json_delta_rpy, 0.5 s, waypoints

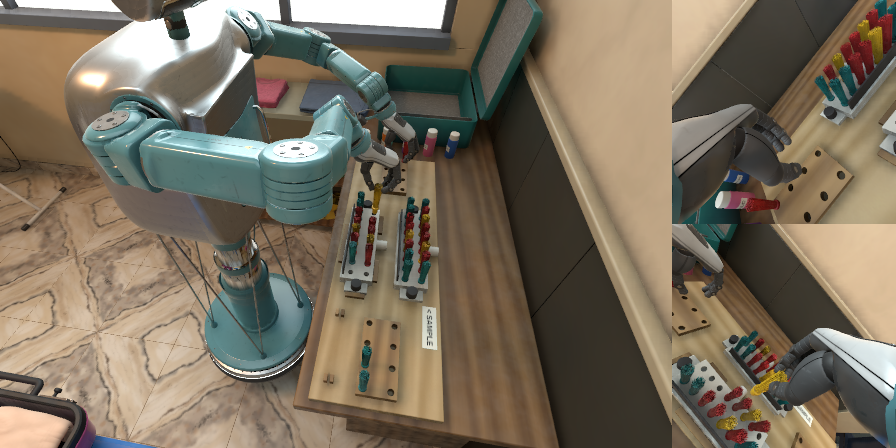R 439 6 1053, -1 0 -100, 98 22 -1, 13, tips 16 32 124, 21 60 125, 4 60 125. L 486 267 951, 1 2 -100, -98 20 0, 31, tips 15 -24 124, 21 -70 125, 4 -70 125. Base. Camera 454 -644 1628, -12 66 -74, 98 17 -1

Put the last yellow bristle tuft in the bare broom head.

{"right": {"position": {"x": -2.9, "y": 45.2, "z": -80.0}, "rotation": {"roll": 0.1, "pitch": -0.2, "yaw": -0.1}, "grip": 0.00, "thumb": {"thumb_x": 0.0, "thumb_y": 16.0, "thumb_z": -5.0}, "index": {"index_x": -0.7, "index_y": -10.9, "index_z": -4.0}, "middle": {"middle_x": 0.3, "middle_y": -5.8, "middle_z": -2.3}}, "left": {"position": {"x": 21.2, "y": 110.4, "z": -5.0}, "rotation": {"roll": 0.5, "pitch": -0.3, "yaw": 0.1}, "thumb": {"thumb_x": 0.1, "thumb_y": 0.0, "thumb_z": 0.0}, "index": {"index_x": 0.5, "index_y": 0.4, "index_z": 0.0}, "middle": {"middle_x": 0.0, "middle_y": 0.7, "middle_z": 0.0}}, "base": {"forward": -0.1, "left": 0.8, "turn_left": 0.0}}
